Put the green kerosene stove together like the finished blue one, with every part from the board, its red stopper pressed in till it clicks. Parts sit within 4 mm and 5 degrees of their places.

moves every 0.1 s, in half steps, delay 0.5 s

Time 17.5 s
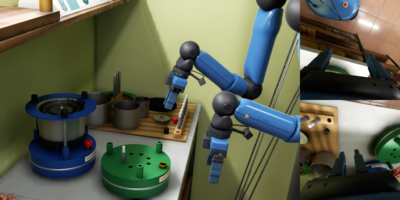C521 R526640593471596497508499400026e609623611 L558659505494600500492500400094e639618507

R512530521 L500500500
R503516508
hold
hold
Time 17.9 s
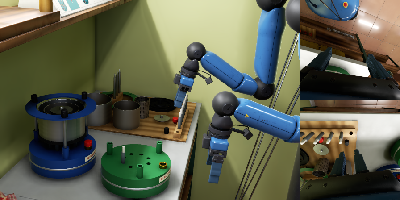C521 R538648613477597500497499400026e624623614 L558659505494600500492500400094e639618507

hold
hold
R502516499500502500500
R502536499
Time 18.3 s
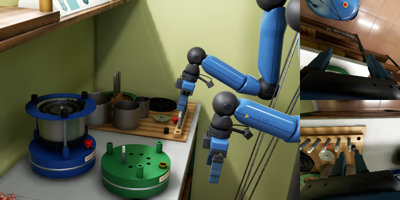C521 R540652616479598501496500400026e626623613 L558659505494600500492500400094e639618507

R503550500
R503554500
R500546500
R500532500
R500516500
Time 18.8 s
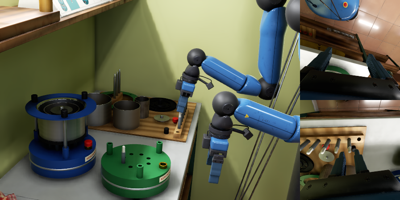C521 R540654616479598501495500400026e627623613 L558659505494600500492500400094e639618507

hold
hold
R500500500500500500474
hold
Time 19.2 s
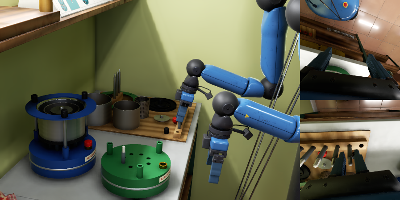C521 R540665616479598501495500400026e630623613 L558659505494600500492500400094e639618507

hold
hold
hold
hold
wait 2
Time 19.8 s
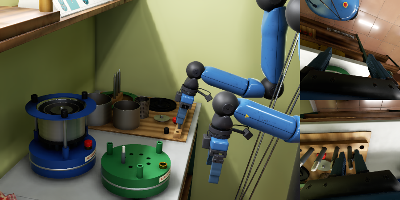C521 R540666616479598501495500400020e631623613 L558659505494600500492500400094e639618507

R502480499
R502460499
R500444500
R497436495
R481444469500494500500
R463456441500486500500
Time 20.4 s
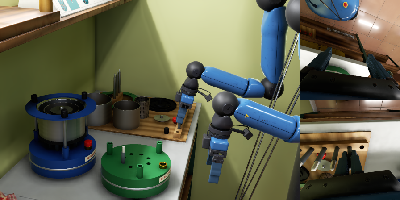C521 R540665616479598501495500400012e631623613 L558659505494600500492500400094e639618507

R453470420499482498500
R449482411499480498500
R450490405500480500500
R452492401498482501500
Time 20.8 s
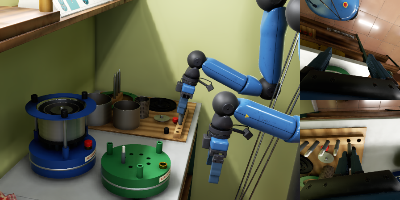C521 R540653615479598501495500400012e628623613 L558659505494600500492500400094e639618507

R455492402498482501500
R457490401498480501500
R458490400498480501500
R458488400500482500500
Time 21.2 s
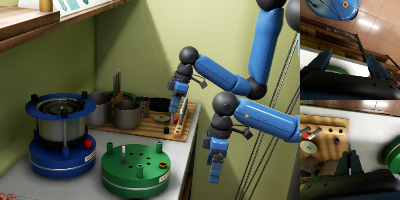C521 R529648597480598499509500400012e614624613 L558659505494600500492500400094e639618507

R460486401499482498500
R462484402497482500500
R464484401498482501500
R464482401498480501500
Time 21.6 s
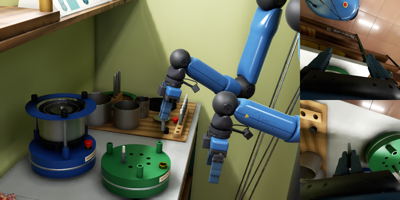C521 R520646575480598496523500403012e600622607 L558659505494600500492500400094e639618507

R464484401498480501500
R461488400498480501500
R455498402500480500500
R451506407500480500500
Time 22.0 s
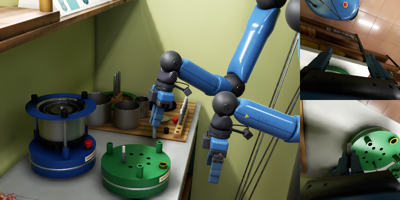C521 R511643553481598493536500407012e587617597 L558659505494600500492500400094e639618507

R456520421498480501500
R461530442498484501500
R475530468498490501500
R489522488
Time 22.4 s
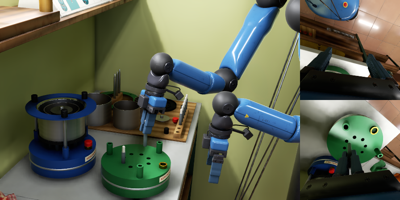C521 R503640531482598490550500413012e576609584 L558659505494600500492500400094e639618507

R497514500
hold
hold
hold
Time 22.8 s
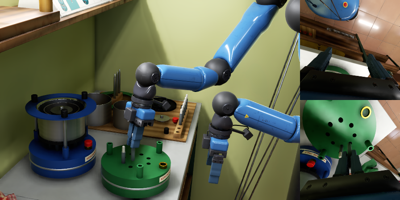C521 R494645515484598488561500421012e566597573 L558659505494600500492500400094e639618507

hold
R499502498
R497506500
R497508500
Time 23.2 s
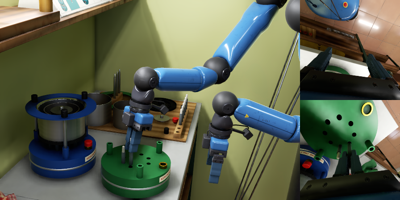C521 R493648514484598487561500421012e565595572 L558659505494600500492500400094e639618507

R500508500
R500508500
R500510500
R500510500
R500514500
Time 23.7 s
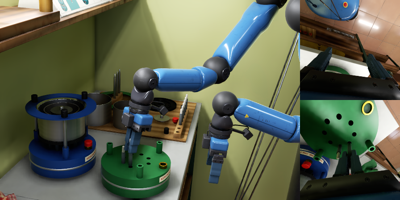C521 R493648514484598487561500421012e565595572 L558659505494600500492500400094e639618507

R500518500
R498512501
R498508501
R500508500
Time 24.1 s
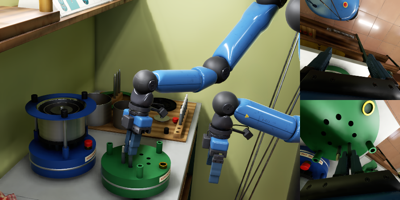C521 R493650514484598487561500421012e564595572 L558659505494600500492500400094e639618507

R500508500
R498510501
R498510501
R498510501
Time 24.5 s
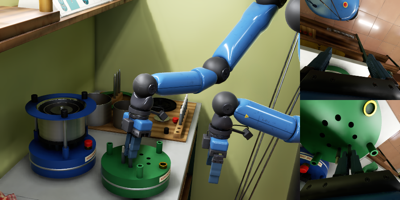C521 R493653514484598487561499421012e565595572 L558659505494600500492500400094e639618507

R498510501
R498510501
R498510501
R498510501
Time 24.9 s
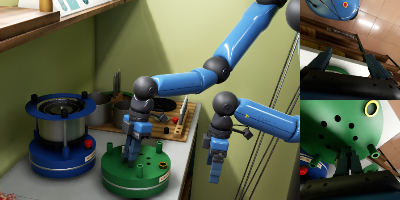C521 R493655514484598487561500421012e565595572 L558659505494600500492500400094e639618507

hold
hold
R498500501500500500510
R498500501500500500507
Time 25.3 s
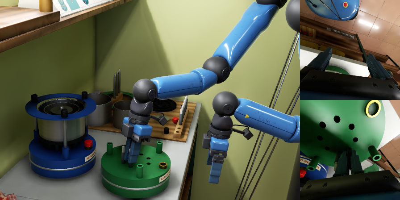C521 R493658514484598487561500421012e564595572 L558659505494600500492500400094e639618507

hold
hold
R502500499
hold
hold
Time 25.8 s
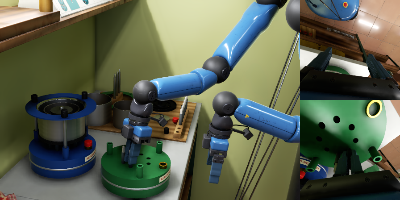C521 R493658514484598487561499421012e564595572 L558659505494600500492500400094e639618507

R500500500
hold
hold
hold
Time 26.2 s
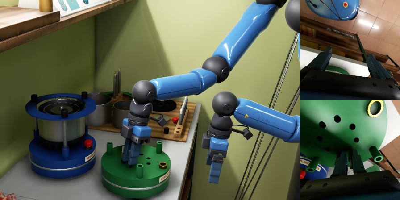C521 R493658514484598487561499421019e564595572 L558659505494600500492500400094e639618507

hold
hold
R503498500
hold
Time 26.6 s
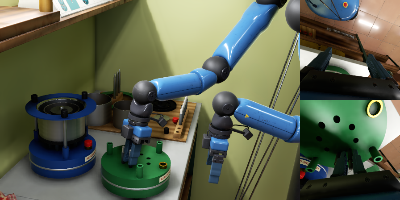C521 R493658514484598487561500421019e564595572 L558659505494600500492500400094e639618507

hold
hold
hold
R500482500
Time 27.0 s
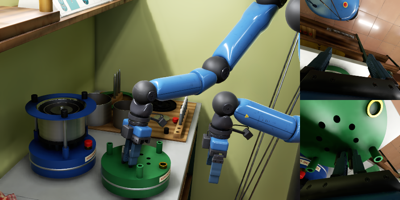C521 R493658514484598487561500421019e564595572 L558659505494600500492500400094e639618507

R500460500
R500440500
R501428502
R508434514500502500500
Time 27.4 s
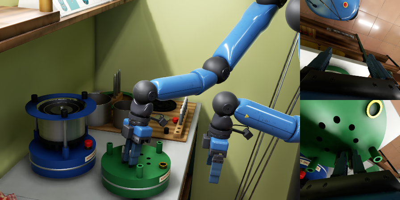C521 R493658514484598487561500421019e565595572 L558659505494600500492500400094e639618507

R515450531501506502500
R525466560500512503500
R537476584498516501500
R542488598498518501500
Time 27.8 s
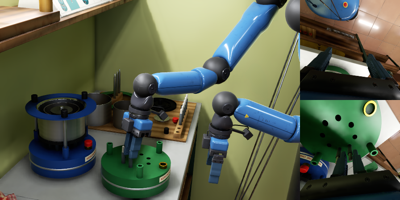C521 R493651514484598487561500421019e565595572 L558659505494600500492500400094e639618507

R544496601498520504507
R544500601498520504500
R544504601500520503500
R543506602500520503500
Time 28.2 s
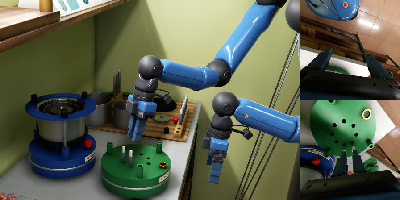C521 R496639521482598487558500418019e568600576 L558659505494600500492500400094e639618507

R543506602500520503500
R544508601500522503500
R544508601501522502500
R543508602501520502500
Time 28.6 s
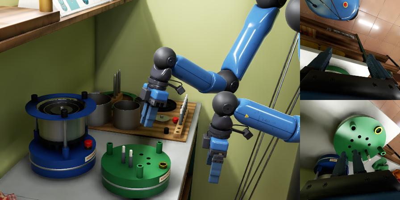C521 R506637543478597488546499411019e580613590 L558659505494600500492500400094e639618507

R543508602501520502500
R543510602501522502500
R543510602502522499500
R544512601500522497500
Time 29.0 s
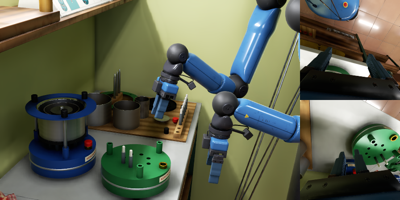C521 R515638564474596491531499405026e593620602 L558659505494600500492500400094e639618507

R544514601502522496500
R544518601503522493500
R544522596501520492500
R540532587501518492500
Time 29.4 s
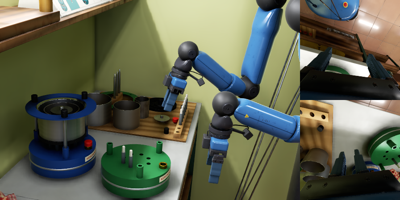C521 R525639587471596495516500401026e607623611 L558659505494600500492500400094e639618507

R535538573500516493500
R523536550501510494500
R510530525
R503518508502502499500
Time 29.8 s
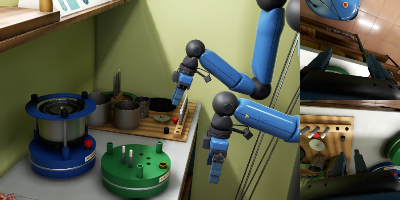C521 R534642609474597500500500400026e620624614 L558659505494600500492500400094e639618507

hold
hold
R501516502
R501536502
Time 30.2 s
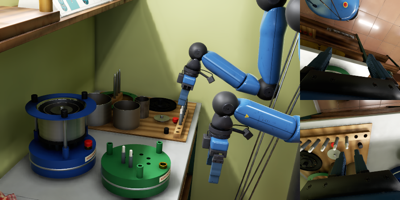C521 R542649624479598502489499401026e627623612 L558659505494600500492500400094e639618507

R500550500
R500554500
R500548500
R500534500
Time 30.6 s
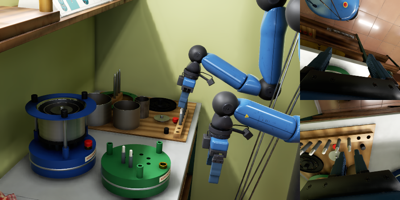C521 R542652625479598502488500401026e628623612 L558659505494600500492500400094e639618507

R500516500
hold
hold
R500500500500500500474
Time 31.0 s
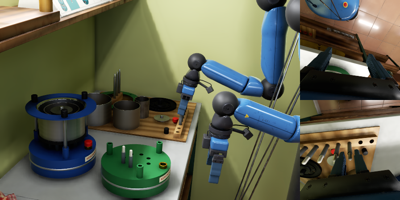C521 R542663625480598502488500401026e631622611 L558659505494600500492500400094e639618507

hold
hold
hold
hold
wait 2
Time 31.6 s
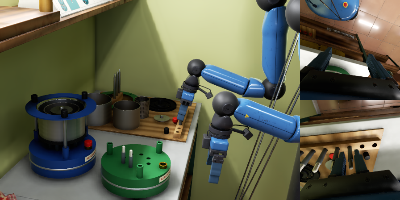C521 R542666625479598502488500401026e632622611 L558659505494600500492500400094e639618507

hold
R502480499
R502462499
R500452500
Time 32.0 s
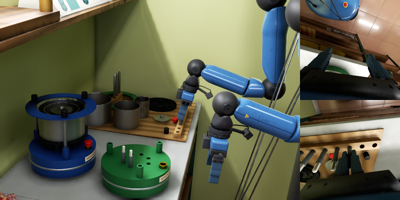C521 R542666625479598502488500401012e632622611 L558659505494600500492500400094e639618507

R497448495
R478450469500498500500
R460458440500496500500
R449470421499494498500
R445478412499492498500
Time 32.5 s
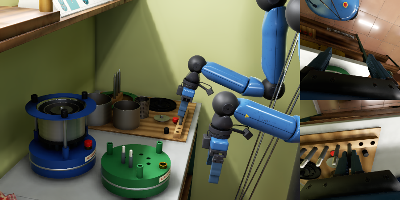C521 R542661625479598502488500401012e631622611 L558659505494600500492500400094e639618507

R444484410500492500500
R444488410498492501500
R445488409498492501500
R444488407498492501500
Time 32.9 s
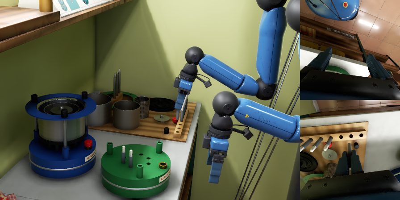C521 R536651616479598503490500400012e624623613 L558659505494600500492500400094e639618507

R444486407500492500500
R445484409500492500500
R447480410498494501500
R448478409497494500500
